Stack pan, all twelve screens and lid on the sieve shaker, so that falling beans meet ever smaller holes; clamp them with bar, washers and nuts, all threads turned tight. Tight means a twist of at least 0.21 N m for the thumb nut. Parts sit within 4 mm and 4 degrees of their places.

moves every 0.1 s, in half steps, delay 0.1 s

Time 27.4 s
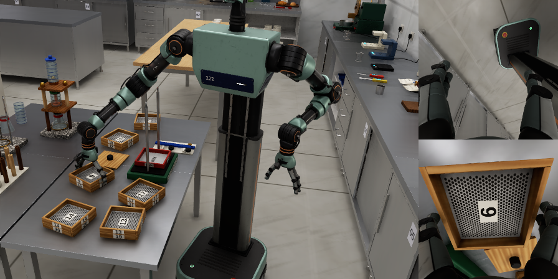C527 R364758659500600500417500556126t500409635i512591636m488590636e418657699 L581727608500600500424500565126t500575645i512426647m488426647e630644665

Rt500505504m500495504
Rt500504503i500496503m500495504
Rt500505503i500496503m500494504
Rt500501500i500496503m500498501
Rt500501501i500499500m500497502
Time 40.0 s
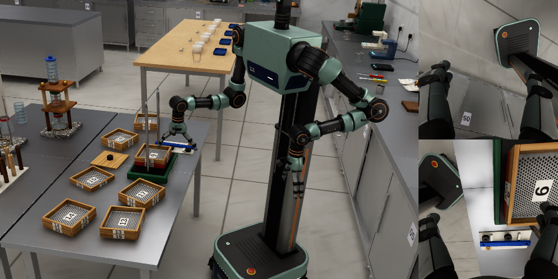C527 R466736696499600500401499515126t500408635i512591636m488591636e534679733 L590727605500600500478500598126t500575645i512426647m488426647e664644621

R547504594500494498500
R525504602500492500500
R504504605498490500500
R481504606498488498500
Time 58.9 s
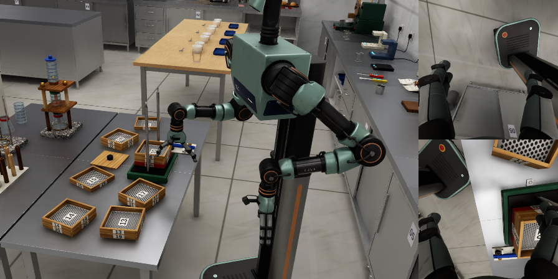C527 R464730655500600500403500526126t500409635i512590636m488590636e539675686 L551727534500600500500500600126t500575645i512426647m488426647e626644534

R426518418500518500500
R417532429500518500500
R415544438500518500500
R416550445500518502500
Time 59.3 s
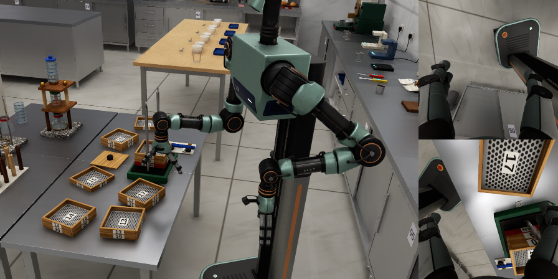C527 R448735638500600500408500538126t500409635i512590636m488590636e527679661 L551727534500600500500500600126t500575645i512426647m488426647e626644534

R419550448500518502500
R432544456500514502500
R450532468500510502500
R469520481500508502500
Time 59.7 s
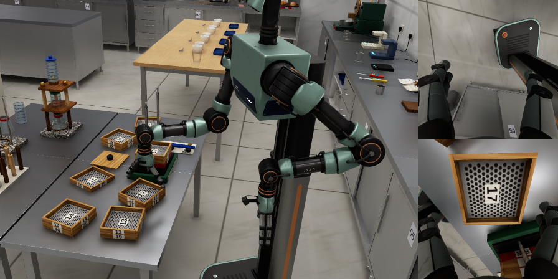C527 R432745627500600501413500549126t500409635i512590636m488590636e509676651 L551727534500600500500500600126t500575645i512426647m488426647e626644534

R489506494
hold
hold
R502500502
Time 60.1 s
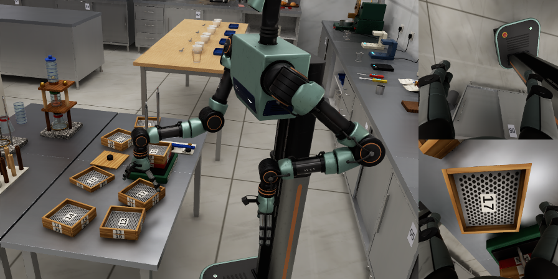C527 R430747626500600501414499551126t500409635i512590636m488590636e504674649 L551727534500600500500500600126t500575645i512426647m488426647e626644534

hold
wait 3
R502498502
hold
R502500502
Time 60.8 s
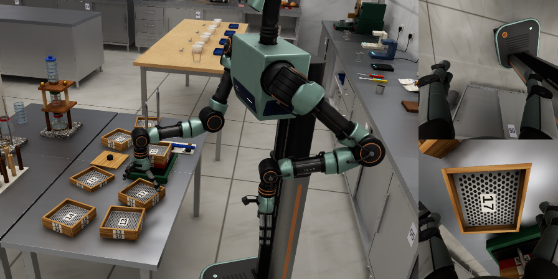C527 R429747626500600501414499551126t500409635i512590636m488590636e504674649 L551727534500600500500500600126t500575645i512426647m488426647e626644534

hold
hold
hold
R502510502
R502524502498500500500
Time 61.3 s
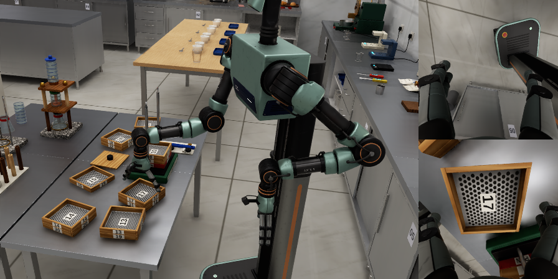C527 R429747626500600501414499551126t500409635i512590636m488590636e504674649 L551727534500600500500500600126t500575645i512426647m488426647e626644534

R500534500
R500536500
R502532500
R502526500
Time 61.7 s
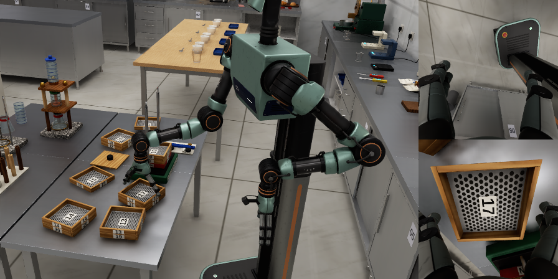C527 R429754626500600500414500551126t500409635i512590636m488590636e502674650 L551727534500600500500500600126t500575645i512426647m488426647e626644534

R502514500
hold
hold
Rt500505503i500497502m500497502
Rt500505504i500496503m500497503
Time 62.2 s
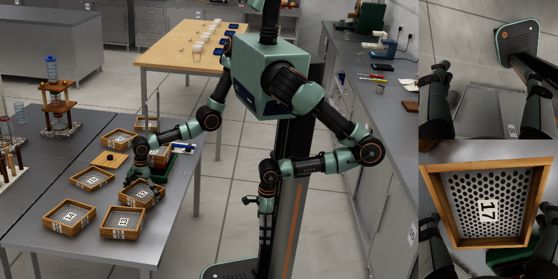C527 R429758626500600500414500551126t500409635i512590636m488590636e501673650 L551727534500600500500500600126t500575645i512426647m488426647e626644534

Rt500505504m500497503
Rt500504503i500497503m500496503
Rt500506504i500497503m500495504
Rt500506504i500496503m500494504
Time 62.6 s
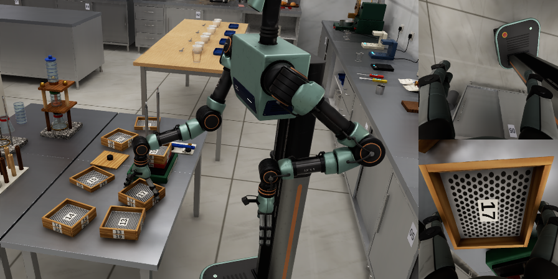C527 R430758626500600500414500551126t500414639i512587639m488587639e501673650 L551727534500600500500500600126t500575645i512426647m488426647e626644534

Rt500501501i500498501m500499501
Rt500511505i500490504m500491504
Rt500524508i500482507m500482507
Rt500534510i500475509m500474509
R502498502
R503476503i500475509
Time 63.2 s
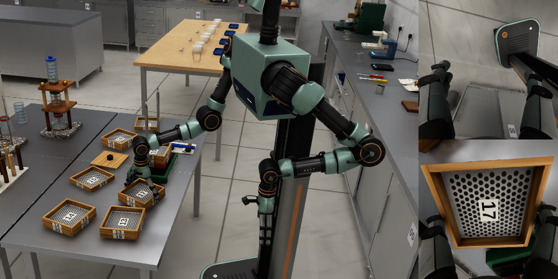C527 R430757626500600500414500551126t500419641i512584640m488584640e501673650 L551727534500600500500500600126t500575645i512426647m488426647e626644534

R507452504500498500500m500475509
R524426511
R548414523500496500500
R565414533500494500500
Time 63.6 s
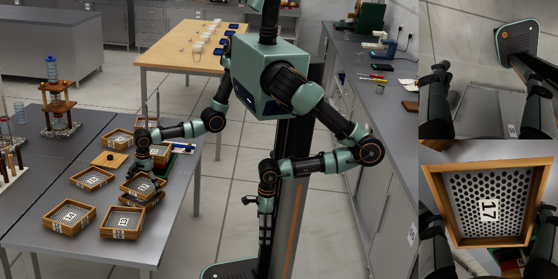C527 R433746628500600500413500550126t500419642i512584640m488584640e506675651 L551727534500600500500500600126t500575645i512426647m488426647e626644534

R571420540500494500500
R569424548500494500500
R568424556500492498500
R564432565502492498500
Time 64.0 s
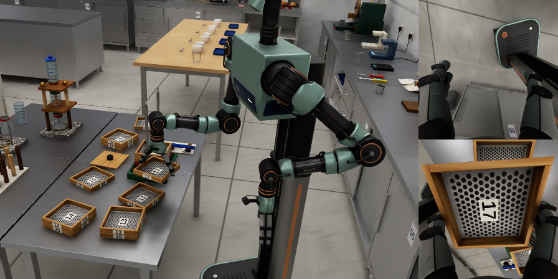C527 R448730636499600499411500546126t500419642i512584640m488584640e522679657 L551727534500600500500500600126t500575645i512426647m488426647e626644534

R562442573500492500500
R557458586500492500500
R550474599500492498500
R537490600500492498500
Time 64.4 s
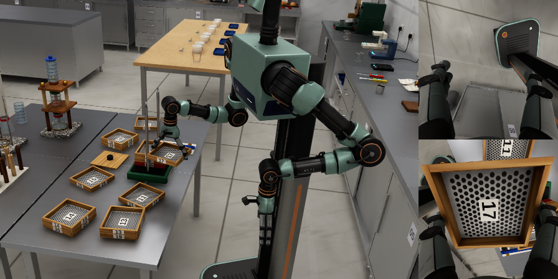C527 R460719653499600500409499540126t500419642i512584640m488584640e533678676 L551727534500600500500500600126t500575645i512426647m488426647e626644534

R524496595500492500500
R514498577500494500500
R508498557500496498500
R503498531
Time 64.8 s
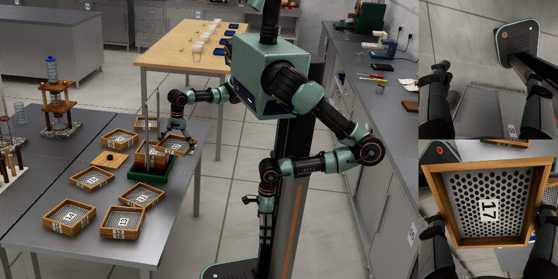C527 R465718671500600500407500536126t500419642i512584640m488584640e533663711 L551727535500600500500500600126t500575645i512426647m488426647e626644534

R501498513500498500500
hold
hold
Rt500529509i500474509m500474509
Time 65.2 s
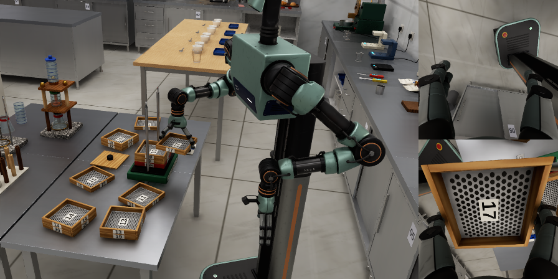C527 R466718674500600500406500535126t500419642i512584640m488584640e531657718 L551727534500600500500500600126t500575645i512426647m488426647e626644534

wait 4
R499498496
hold
hold
hold
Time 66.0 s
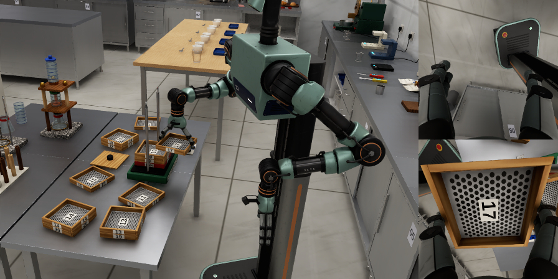C527 R465719674500600500406500535126t500419641i512583640m488584641e531658717 L551727534500600500500500600126t500575645i512426647m488426647e626644534

B499497500
B495489500
B489477500
B483464500
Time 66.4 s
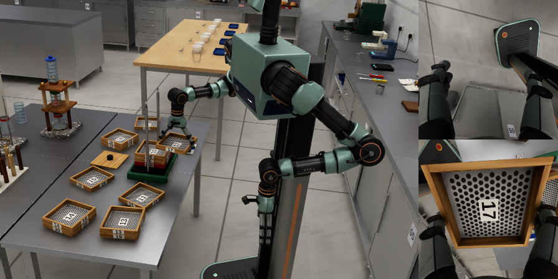C527 R465718676500600501406500535126t500419641i512583640m488584641e532658719 L551728536500600500500500600126t500575645i512426647m488426647e627644535

B478453500
B475447500
B473443500
B474446501
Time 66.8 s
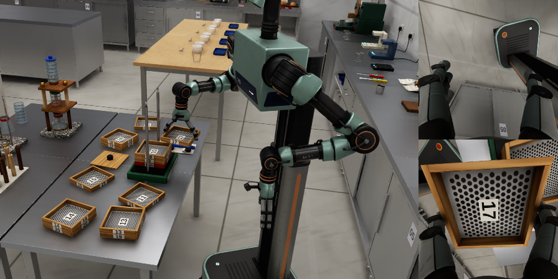C527 R469719699500600500406500535126t500419641i512583640m488584641e535658739 L555727559500600500500500600126t500575645i512426647m488426647e630644556

B477451501
B481459500
B486472500
B492485500
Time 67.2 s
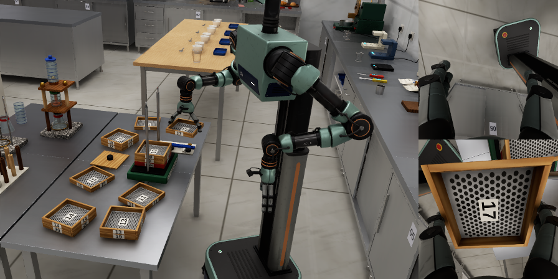C527 R473719721500600500406500535126t500419641i512583640m488584641e539658762 L559727581500600499500501600126t500575645i512426647m488426647e634644578

hold
hold
hold
hold
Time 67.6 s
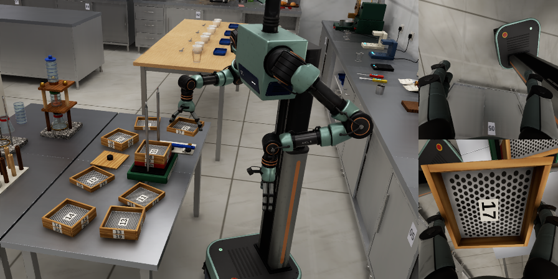C527 R473718722500600500406500534126t500419641i512583640m488584641e540658766 L560727582500600500500500600126t500575645i512426647m488426647e635643582

hold
hold
Rt500528509i500474509
hold
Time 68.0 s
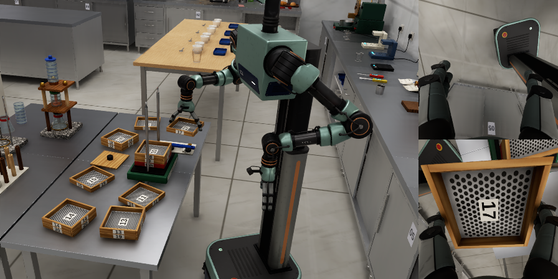C527 R473719723500600500406500535126t500419641i512583640m488584641e539658766 L559727583500600500500500600126t500575645i512426647m488426647e635644582

hold
hold
R498510520500498500500
R496522544500496500500
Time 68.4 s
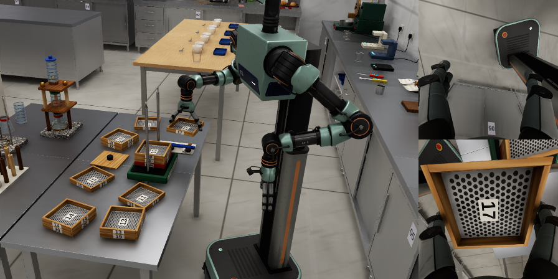C527 R473719722500600500406500534126t500418641i512583641m488583641e539658766 L559727583500600500500500600126t500575645i512426647m488426647e635644582

R493536570500494500500
R491546586500494500500
R489550596500494500500
R490550594500492502500
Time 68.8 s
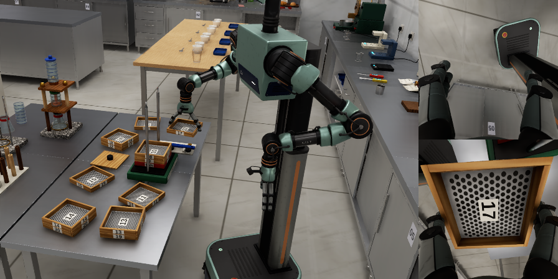C527 R472728738500600500405500531126t500418641i512583641m488583641e537647776 L559727583500600500500500600126t500575645i512426647m488426647e635644582

R490550594500492502500
R490550594500492500500
R490550594500492500500
R489552596502492500500
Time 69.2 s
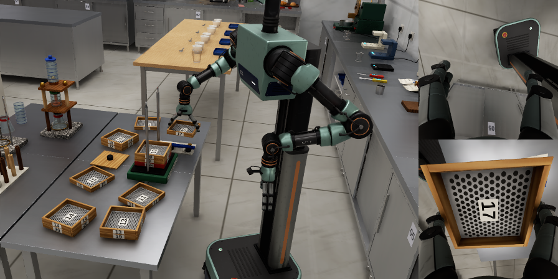C527 R469739759500600499403500525126t500418641i512583641m488583641e535640780 L559727583500600500500500600126t500575645i512426647m488426647e635644582

R490550594502494500500
R490550594500494500500
R490550594502492500500
R491546586502492500500
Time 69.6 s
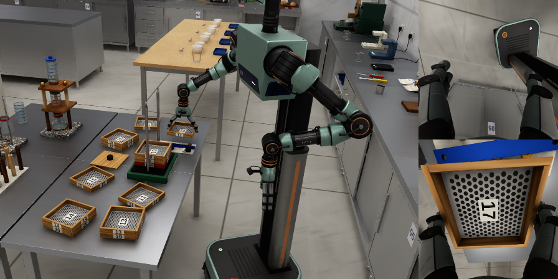C527 R467750779501600499402501520126t500418641i512583641m488583641e532646777 L559727583500600500500500600126t500575645i512426647m488426647e635644582

R494536566
R495524550502496502500
R499510524
hold
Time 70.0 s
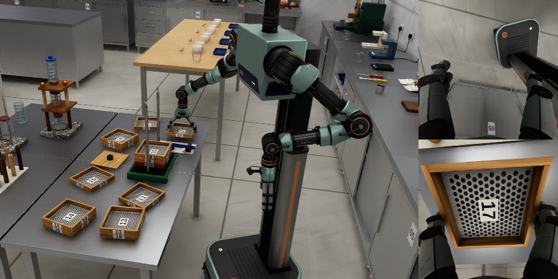C527 R465758793500600500401500516126t500418641i512583641m488583641e526652771 L559727583500600500500500600126t500575645i512426647m488426647e635644582

hold
hold
hold
hold
hold
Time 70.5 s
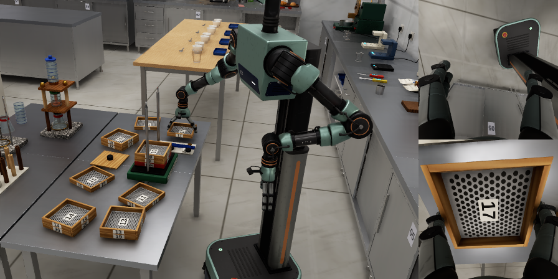C527 R465758793500600500401500516126t500418641i512583641m488583641e526652771 L559727583500600500500500600126t500575645i512426647m488426647e635644582

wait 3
R500504498500500498500
R500510498
R500514498
R500512500
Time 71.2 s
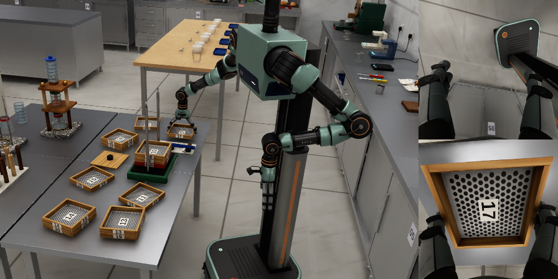C527 R465760793500600500401500516126t500418641i512583641m488583641e525654769 L559727583500600500500500600126t500575645i512426647m488426647e635644582

R500510498
R500508498
R500506500
R500506500
